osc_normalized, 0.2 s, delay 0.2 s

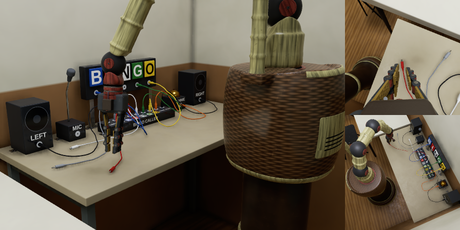R 342 475 867, -8 12 -99, 85 53 0, 20. Base. Camera -697 1088 1308, 73 -62 -27, -65 -76 0

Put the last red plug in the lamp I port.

[-0.003, 0.002, -0.010, 0.000, 0.000, 0.000, 0.69, 0.000, 0.000, 0.000]
